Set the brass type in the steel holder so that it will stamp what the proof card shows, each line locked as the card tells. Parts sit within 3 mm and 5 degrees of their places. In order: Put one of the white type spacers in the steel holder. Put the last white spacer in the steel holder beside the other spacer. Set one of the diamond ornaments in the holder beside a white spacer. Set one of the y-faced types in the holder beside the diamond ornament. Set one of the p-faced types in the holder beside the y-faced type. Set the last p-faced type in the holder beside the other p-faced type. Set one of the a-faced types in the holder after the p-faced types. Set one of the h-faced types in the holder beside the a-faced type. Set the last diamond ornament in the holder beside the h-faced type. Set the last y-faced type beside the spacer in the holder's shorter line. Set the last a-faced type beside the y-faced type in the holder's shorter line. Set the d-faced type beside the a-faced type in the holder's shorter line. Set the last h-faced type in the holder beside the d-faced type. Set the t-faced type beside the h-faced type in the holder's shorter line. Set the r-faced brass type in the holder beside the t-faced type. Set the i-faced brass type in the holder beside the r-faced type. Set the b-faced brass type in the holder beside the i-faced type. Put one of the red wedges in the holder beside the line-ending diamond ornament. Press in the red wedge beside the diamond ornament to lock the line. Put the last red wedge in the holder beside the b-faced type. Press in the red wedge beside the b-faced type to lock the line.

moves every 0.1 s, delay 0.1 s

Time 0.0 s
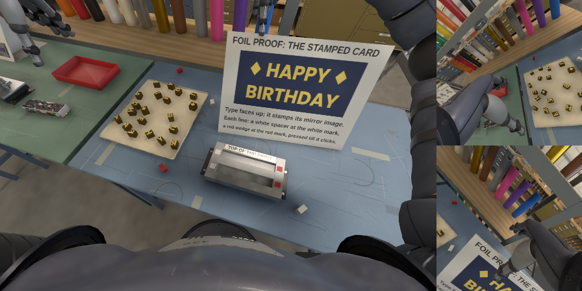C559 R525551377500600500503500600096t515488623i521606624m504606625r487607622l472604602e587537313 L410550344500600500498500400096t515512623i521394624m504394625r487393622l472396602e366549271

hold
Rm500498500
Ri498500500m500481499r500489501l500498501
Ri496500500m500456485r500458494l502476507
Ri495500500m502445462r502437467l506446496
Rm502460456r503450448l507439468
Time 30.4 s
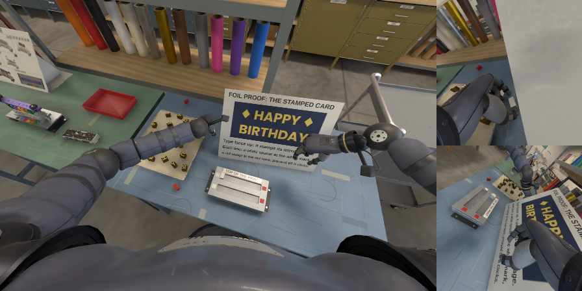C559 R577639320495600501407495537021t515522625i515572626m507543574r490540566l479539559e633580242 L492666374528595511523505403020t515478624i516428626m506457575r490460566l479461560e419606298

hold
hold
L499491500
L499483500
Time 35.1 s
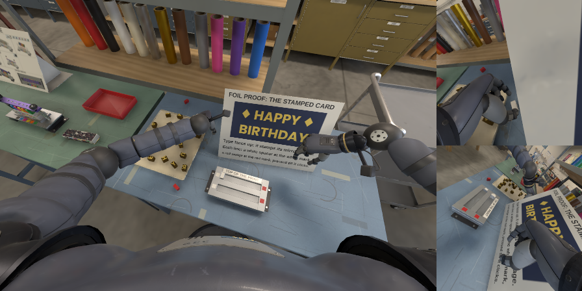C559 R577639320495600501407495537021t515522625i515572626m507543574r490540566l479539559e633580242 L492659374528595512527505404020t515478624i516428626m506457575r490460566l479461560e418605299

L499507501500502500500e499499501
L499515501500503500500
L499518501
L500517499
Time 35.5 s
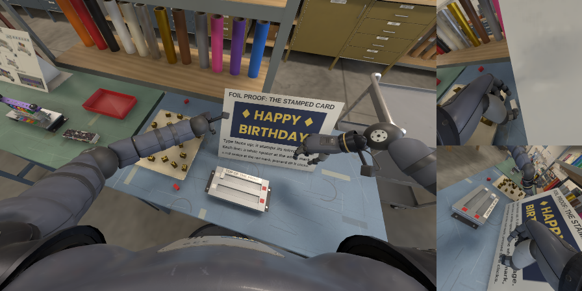C559 R577639320495600501407495537021t515522625i515572626m507543574r490540566l479539559e634580242 L492664374529595512524505403020t515478624i516428626m506457575r490460566l479461560e418605299

L500511499
hold
L500500500
hold
Lt500496500i500505500
Lt500495500
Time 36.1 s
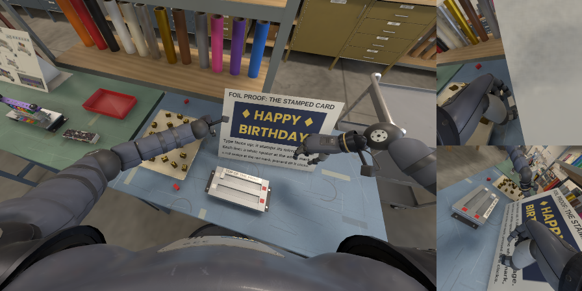C559 R577639320495600501407495537021t515522625i515572626m507543574r490540566l479539559e634580242 L492666374529595512524505403020t515478624i516428626m506457575r490460566l479461560e419606298

Li500506500
Lt500496500i500506500
Lt500496500i500506500
Lt500499500i500501499
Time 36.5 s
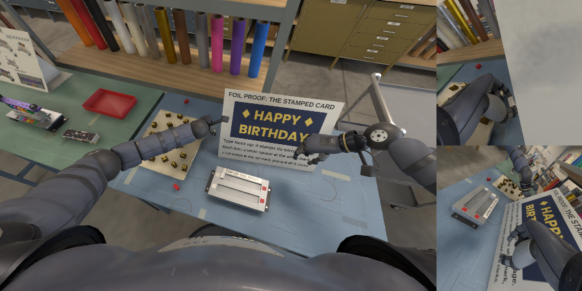C559 R577639320495600501407495537021t515522625i515572626m507543574r490540566l479539559e633580242 L492666374529595512524505403012t515473624i516435626m506457575r490460566l479461560e419606298

Lt500494498i501508497m500500499r500500499l500500499
Lt501487496i502514495m500500497r500500497l500500497
L500497500t502481494i503519494
L500482500m500500497r500500497l501500497
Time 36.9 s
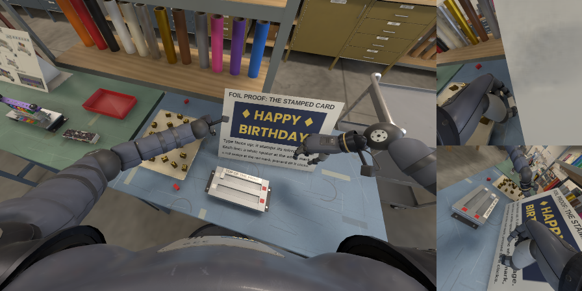C559 R577639320495600501407495537021t515522625i515572626m507543574r490540566l479539559e634580242 L492666374529595512524505403010t515472624i516437625m506457573r490460564l479461558e419606298

L499466500m500500497r500500497l501499497e490487507
L500460497500501500500i502517494m500500497r500500497e488484508
L500464492500502500500m500500497r500500497l500500498e488487506
L503477476500505500500m500500497r500500497l500500498e485494498
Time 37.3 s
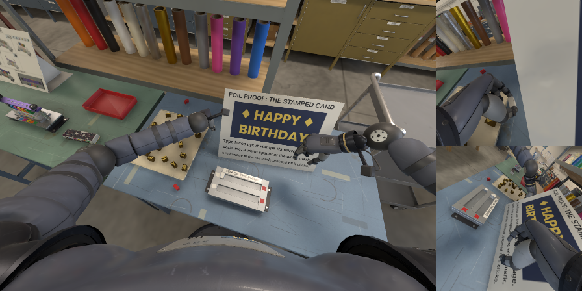C559 R577639320495600501407495537021t515522625i515572626m507543574r490540566l479539559e633580242 L492655373529595512524505403010t515472624i516437625m506456570r490460561l479460555e416602300

L504489460500509500500
L506497444500512500500m500500497r500499498l500499498
L506499434500514500500e477505481
L507500430499514500500m500500497r500499498e479504481
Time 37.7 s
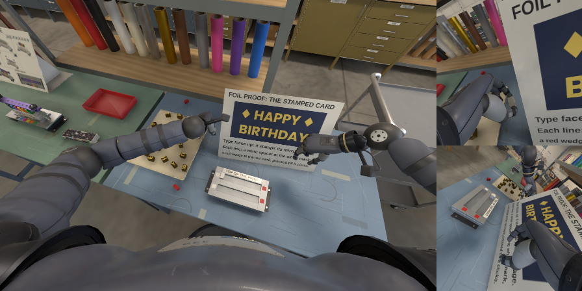C559 R577639320495600501407495537021t515522625i515572626m507543574r490540566l479539559e634580242 L495648354530595508509505401010t515472624i516437625m507456566r490460558l479460552e405602294

L507501431499515500500e482504481
L508501431499515500500m500499498r499499499l500499499e485505482
L508501431500515500500e488507482
L507504435500514500500e492509482
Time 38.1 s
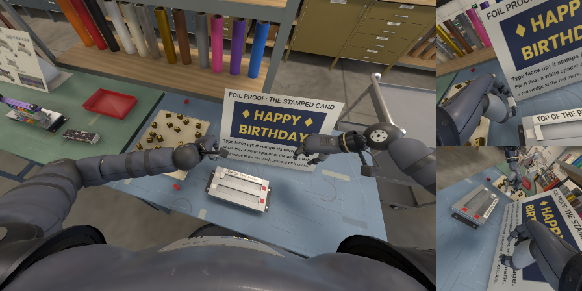C559 R577639320495600501407495537021t515522625i515572626m507543574r490540566l479539559e633580242 L498648324531595501488505401010t515472624i516437625m507456563r490459557l478459551e399605286

L506509443499512500500r500498499e495509483
L505515461499508500500e497508486
L503518479499505500500
L501516492
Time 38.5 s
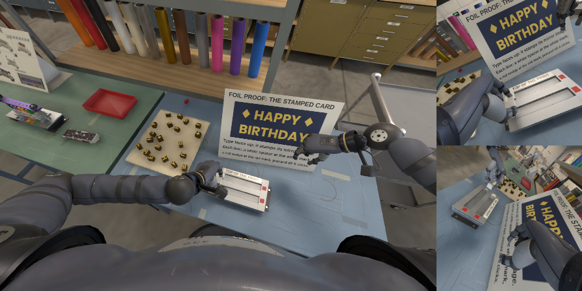C559 R577639320495600501407495537021t515522625i515572626m507543574r490540566l479539559e634580242 L500653303531595497473505404010t515472624i516437625m507455563r490457556l478458551e397609280

L500511498
L500506500
hold
L500500500
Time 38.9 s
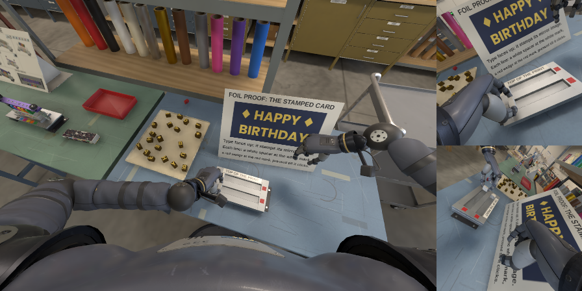C559 R577639320495600501407495537021t515522625i515572626m507543574r490540566l479539559e634580242 L500657302530595495472504404010t515472624i516437625m507455563r490457556l478458551e397609279

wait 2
L500502500
L500503500501500499500
L499504500
L497504501
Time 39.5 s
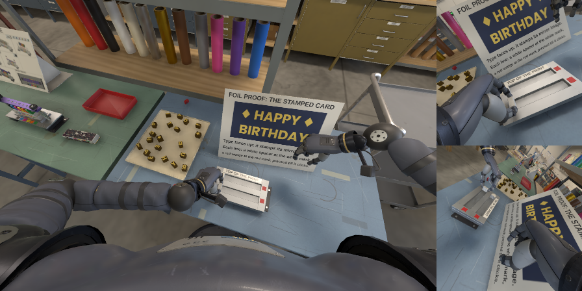C559 R577639320495600501407495537021t515522625i515572626m507543574r490540566l479539559e633580242 L500658302531595496472505404010t515472624i516437625m507455563r490457556l478458551e397610278

L497503501
L498503501
L498502501
L498501501
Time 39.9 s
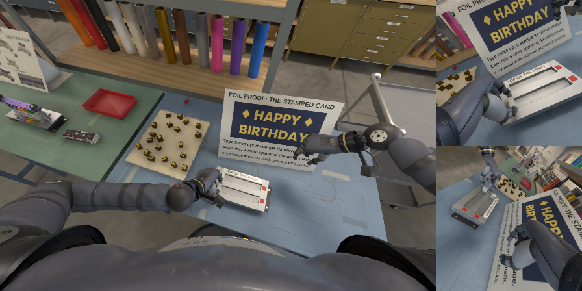C559 R577639320495600501407495537021t515522625i515572626m507543574r490540566l479539559e634580242 L499659302531595496472505404010t515472624i516437625m507455563r490457556l478458551e396609277

L498501500
L499502500
hold
L500501500
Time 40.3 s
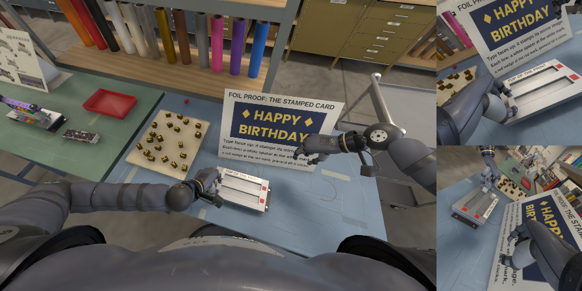C559 R577639320495600501407495537021t515522625i515572626m507543574r490540566l479539559e633580242 L499660302531595496472505404010t516472624i516437625m507455563r490457556l478458551e396609277

hold
hold
Lt501491498i501509498
Lt499500500i500501500
Lt500502500i500499500
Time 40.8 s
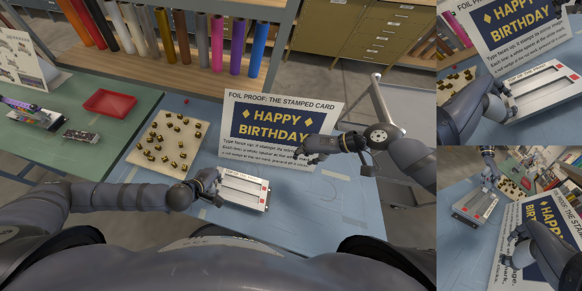C559 R577639320495600501407495537021t515522625i515572626m507543574r490540566l479539559e633580242 L499660302531595496472505404011t516472624i516436626m507455563r490457556l478458551e396609277

Lt500503500i500498500
Lt500504500i500497500
Lt500504500
hold
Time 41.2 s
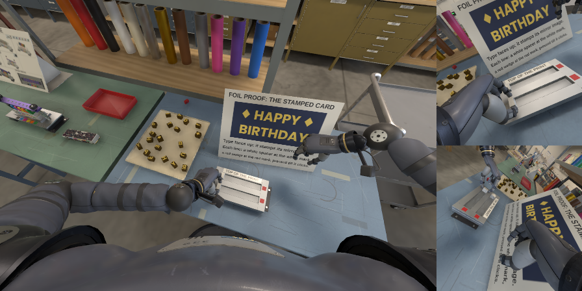C559 R577639320495600501407495537021t515522625i515572626m507543574r490540566l479539559e634580242 L499660302531595496472505404015t516474624i516433626m507455563r490457556l478458551e396609277

Lt499504500
Lt499504501
Lt499504501
L500495500t499504501
L500485500
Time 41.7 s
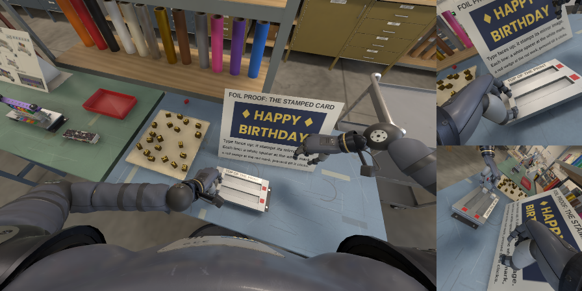C559 R577639320495600501407495537021t515522625i515572626m507543574r490540566l479539559e634580242 L499659302531595496472505404018t516477624i516432626m507455563r490457556l478458551e396609277

L499477501t499500500i500498499m500501503r500502502l500501502e499493509
L498476501t500498500i500498500m500501507r500501504l500501503
L491481507500503501500t500498500m500502507r500503504l501503504
L481488518501507503500m500500506r500501506l501501505
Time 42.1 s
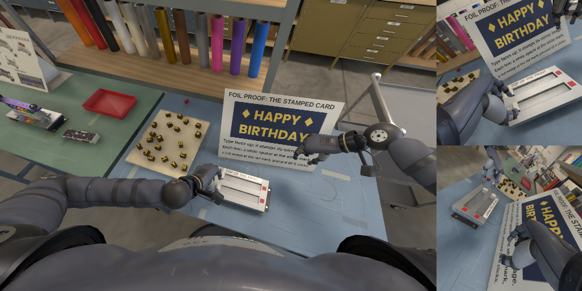C559 R577639320495600501407495537021t515522625i515572626m507543574r490540566l479539559e633580242 L497650303531595496471505405018t515477624i516430626m507457569r490459559l478460554e394605281

L468494528501512504500m500500505r500500504
L458498537502516505500m500499503r500500504l500500503
L452499542503518505500m500500502
L450500543503518505500r500500502l500500502e473448501
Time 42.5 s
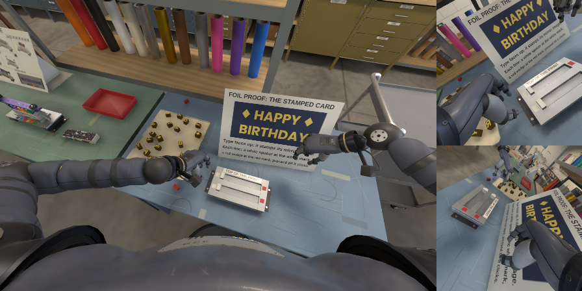C559 R577639320495600501407495537021t515522625i515572626m507543574r490540566l479539559e634580242 L481649318522597493450505413018t515477624i516430626m507457573r490460564l478461558e380587282

L452499542503517505500
L456499539503516504500r500500501
L460499535503515504500
L464499531503514503500
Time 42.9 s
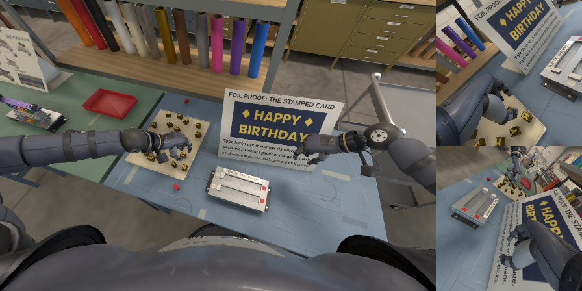C559 R577639320495600501407495537021t515522625i515572626m507543574r490540566l479539559e634580242 L461649334514599493431505428018t515477624i516430626m507457574r490460566l478461560e374568284

L467500528503512503500
L469500527503511503500
L468500528504513503500e499508496
L464500531504514502500e500520494
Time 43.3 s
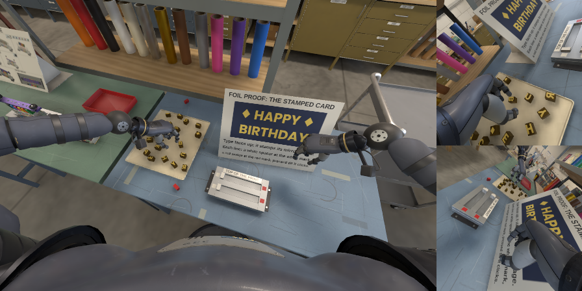C559 R577639320495600501407495537021t515522625i515572626m507543574r490540566l479539559e633580242 L446648347509600497419505442018t515477624i516430626m507457574r490460566l478461560e374564285

L461503531504515502500
L462506532504515502500
L468511528504513502500
L480516518503508501500
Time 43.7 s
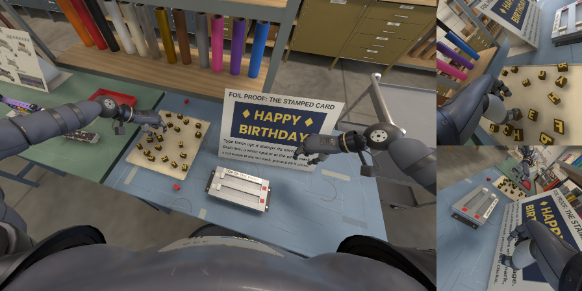C559 R577639320495600501407495537021t515522625i515572626m507543574r490540566l479539559e634580242 L430651360506600500409506460018t515477624i516430626m507457574r490460566l478461560e378572287

L490517509502504501500
L496514503
L499509500
hold
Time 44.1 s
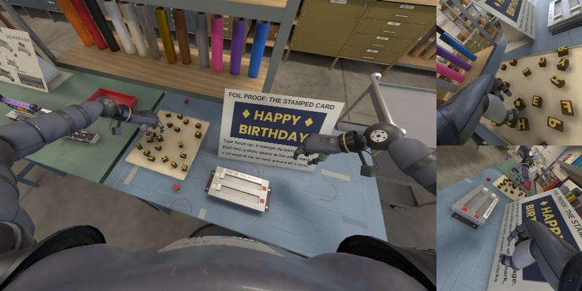C559 R577639320495600501407495537021t515522625i515572626m507543574r490540566l479539559e634580242 L428657363505600502407506463018t515477624i516430626m507457574r490460566l478461560e380576289

L500501500
hold
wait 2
L502508499500493500500t499502500i499498500
L503515498500487501500
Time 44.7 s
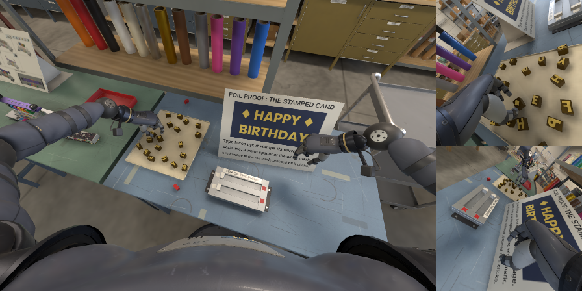C559 R577639320495600501407495537021t515522625i515572626m507543574r490540566l479539559e634580242 L428658363505600502408506462018t515477624i516430626m507457574r490460566l478461560e380577288

L502518497500490501500t500501500
L500516499
L500511500
hold
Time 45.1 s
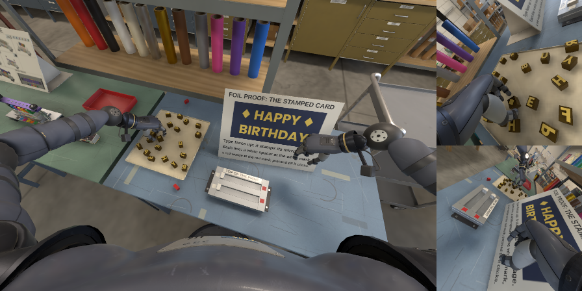C559 R577639320495600501407495537021t515522625i515572626m507543574r490540566l479539559e634580242 L428665362504600502413505451020t515478624i515428626m507457574r490460566l478461560e381579288

hold
hold
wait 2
Lt500495500i500507500
hold
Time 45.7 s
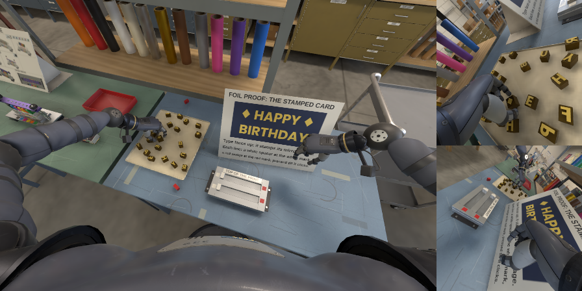C559 R577639320495600501407495537021t515522625i515572626m507543574r490540566l479539559e634580242 L428665362504600502413505451020t515478624i515429626m507457574r490460566l478461560e381579288

Lt500495500i501507500
Lt500496500i501507500
Lt500496500i500502499
Lt500497499i500506498
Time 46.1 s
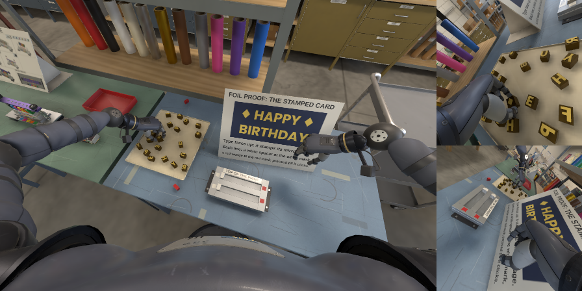C559 R577639320495600501407495537021t515522625i515572626m507543574r490540566l479539559e634580242 L428665362504600502413505451012t515473625i515436626m507457574r490460566l478461560e381579288

Lt501490497i502512496m500500498r500500498l501500498
Lt501484495i503518494m500500497r500500497
L500492500t501481494i503519493m500500497l501500497
L500476500i503519494m500500497r500500497e493484500
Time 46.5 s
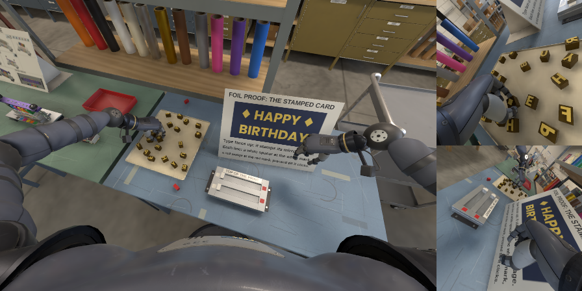C559 R577639320495600501407495537021t515522625i515572626m507543574r490540566l479539559e634580242 L428665362504600502413505451010t515472624i516437625m507457571r490460564l479461558e380579287

L500465500m500500497r500500497l500500498e489477496
L502464498t502482495m500500497r500500497l500500498e490480496
L510473493500497500500m500500497r500500497l500500498e491483495
L523483485500494500500
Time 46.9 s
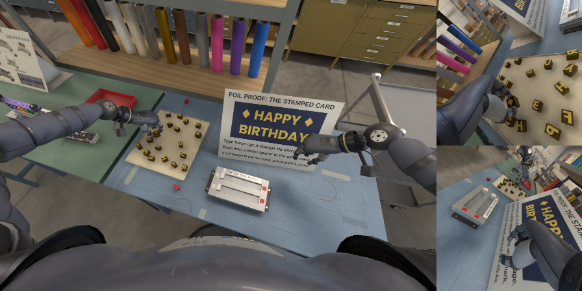C559 R577639320495600501407495537021t515522625i515572626m507543574r490540566l479539559e634580242 L429651362504600503413505451010t515472624i516438626m507457568r490460560l479460555e376570286

L532492479499491500500m500500497r500499497l500499498
L535497478499491500500
L534499478500491500500
L535499478500491500500m500499498r499499499l500499498
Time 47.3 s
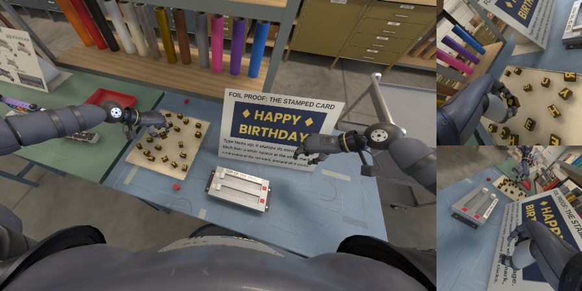C559 R577638320495600501407495537021t515522625i515572626m507543574r490540566l479539559e634579242 L442648353503600503420504441010t515472624i516438626m507457565r490459557l479460553e375565286

L536499477500490499500
L536500477500490499500e504522498
L537500477500490500500m500499499r500499499
L543500473500487500500
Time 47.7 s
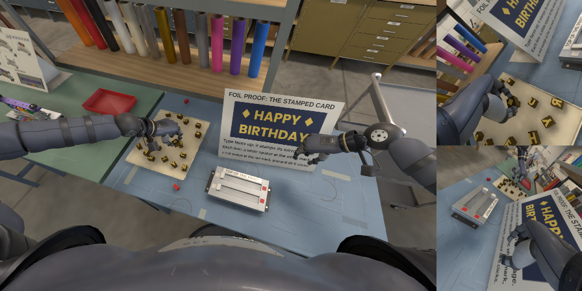C559 R577638320495600501407495537021t515522625i515572626m507543574r490540566l479539559e634580242 L458649343503600503429504430010t515472624i516438626m507456563r490458557l478459551e377572286

L552500468500485500500
L557499465501484500500
L558498465501484500500
L557499465500484500500e552543520
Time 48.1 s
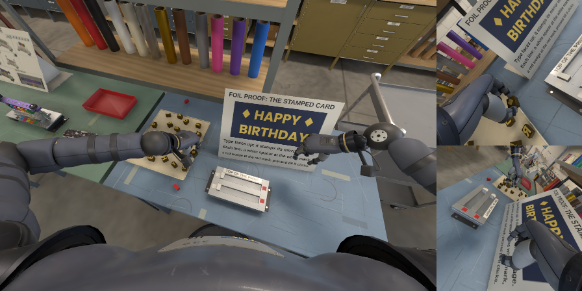C559 R577639320495600501407495537021t515522625i515572626m507543574r490540566l479539559e634580242 L480648330503600504445505416011t515472624i516438626m507455562r490458556l478459551e390590291

L556501465500485500500e561542518
L552505467500486500500t503481494i502518493r500499500e562540511
L544509471500488501500e558535503
L529513481500492501500e540524497
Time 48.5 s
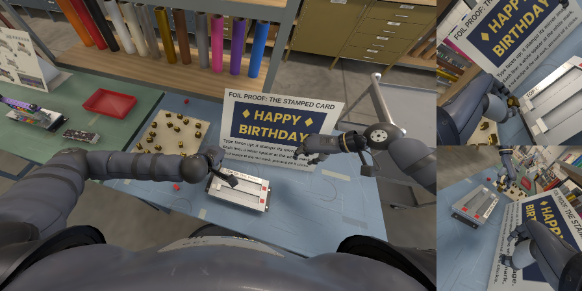C559 R577639320495600501407495537021t515522625i515572626m507543574r490540566l479539559e633579242 L503650315502600504465505407011t515472624i515438626m507455562r490457556l478459551e415606296

L515516490500496500500e520514495
L504515497
L500511499500500500500
L499505500
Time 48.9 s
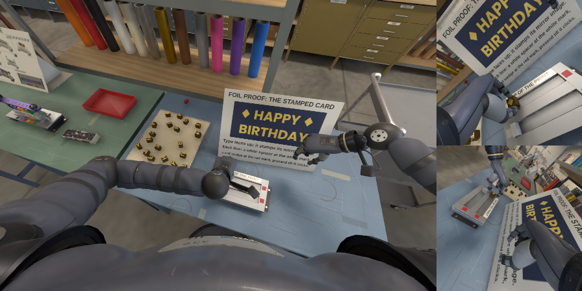C559 R577638320495600501407495537021t515522625i515572626m507543574r490540566l479539559e634579242 L509656312501600504470505405011t516472624i515438625m507455562r490457556l478459551e420611294

hold
hold
hold
hold
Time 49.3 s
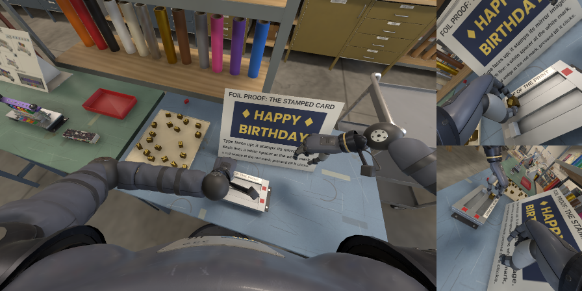C559 R577638320495600501407495537021t515522625i515572626m507543574r490540566l479539559e633579242 L509657312501600504470505405011t516472624i515438625m507455562r490457556l478459551e420611294

L499501501
L498502502501500500500
L497503502
L497503501
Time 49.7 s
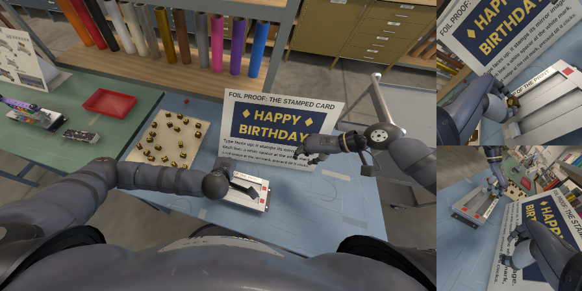C559 R577638320495600501407495537021t515522625i515572626m507543574r490540566l479539559e634579242 L509657312501600505470505405011t516472624i515438625m507455562r490457556l478459551e419611294

L497504501
L498504501
L498503500t501482495
L498501500
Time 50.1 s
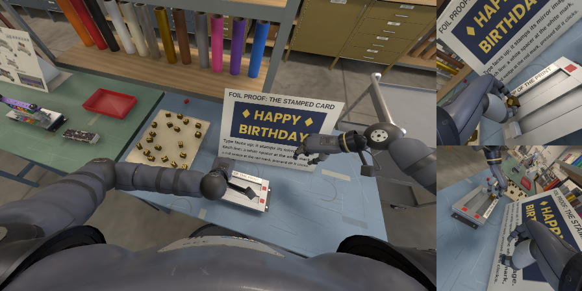C559 R577638320495600501407495537021t515522625i515572626m507543574r490540566l479539559e634580242 L508659313501600505470505405011t516472624i515438625m507455562r490457556l478459551e418611293

L499501500
L499502500
L499502500t501481494i503517494
hold
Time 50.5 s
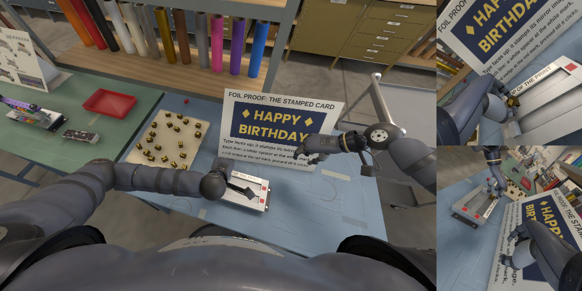C559 R577638320495600501407495537021t515522625i515572626m507543574r490540566l479539559e633580242 L507660313502600505470506405011t516472624i515438625m507455562r490457556l478459551e418611293

hold
Lt500491498i501509498
Lt500501500i500501500
Lt500502500i500499500
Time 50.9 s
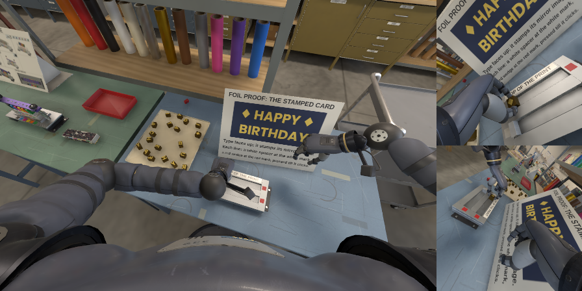C559 R577638320495600501407495537021t515522625i515572626m507543574r490540566l479539559e633580242 L507660313502600505470505405012t516472624i515437626m507455562r490457556l478459551e418611293

Lt500503500i500498499
Lt500504500i500497499
Lt500508500i500493499m500500502r500501502l500501501
Lt499508500m500501506r500500504l501503503
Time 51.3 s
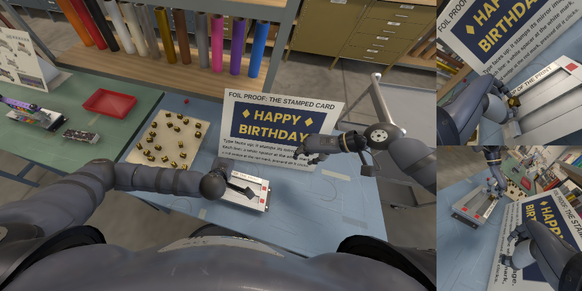C559 R577638320495600501407495537021t515522625i515572626m507543574r490540566l479539559e634580242 L507660313501600505470505405017t516475624i515433625m507455563r490457557l478459551e418611293

Lt499508500i500496500r500501504l501502505
L500496500t498506501m499500506
L499486499m499500506r500503504
L499477500t499499501r500502505l500500502e500492507
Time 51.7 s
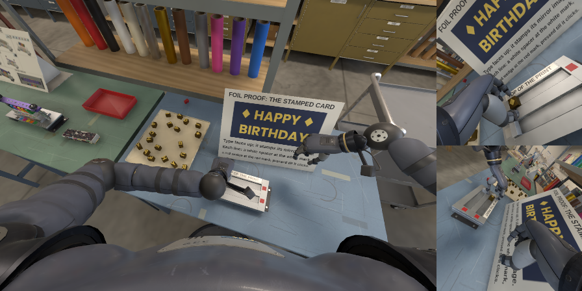C559 R577638320495600501407495537021t515522625i515572626m507543574r490540566l479539559e634580242 L507657313501600505470505405026t515483624i515428625m506456571r490459561l479461556e418610294

L498476501t500496500m500500502e500492508
L491480503500495500500t501495500m500500502l500500502e497495504
L479487505500488500500r500500501e491498498
L465493510500481500500l501500502e483499492
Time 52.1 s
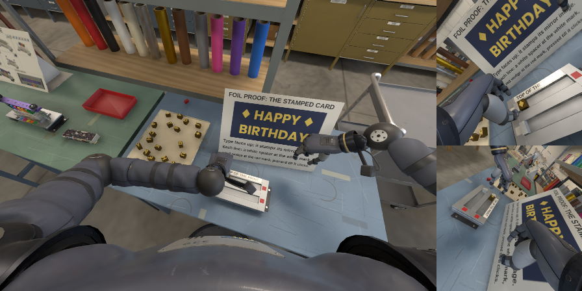C559 R577639320495600501407495537021t515522625i515572626m507543574r490540566l479539559e633580242 L504649313501600505475506403022t515479625i515428625m506456574r490460565l478461558e417608296

L451498513500474500500e476500486
L442500516500469500500l500500501e473499483
L439500517500467500500e473498483
L439500517500466501500e475497483
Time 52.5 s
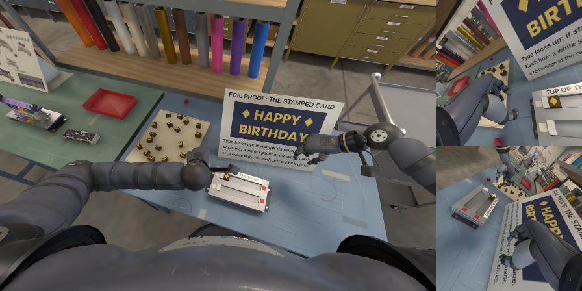C559 R577638320495600501407495537021t515522625i515572626m507543574r490540566l479539559e634580242 L480648320500600505521505402021t515478625i515428625m506456574r490460566l479461559e405607288

L439501517500466501500e477495484
L443504516500469501500e479495485
L450509514500473500500e483496487
L464514509500480500500
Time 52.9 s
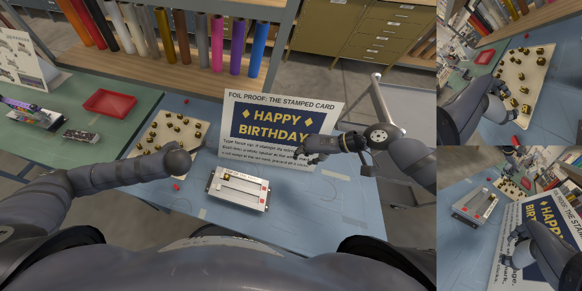C559 R577639320495600501407495537021t515522625i515572626m507543574r490540566l479539559e634580242 L455650327497600504562505422021t515478625i515428625m506456574r490460566l478461559e395605282

L480516506500488501500
L492516502500495501500
L498512501
L499508500
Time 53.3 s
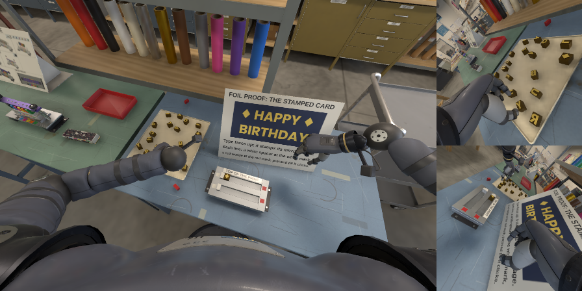C559 R577639320495600501407495537021t515522625i515572626m507543574r490540566l479539559e633580242 L450656328496600504570505429021t515478625i515428625m506456574r490460566l478461559e394607279

L500503500500500500500
hold
L500500500
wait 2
L502507500
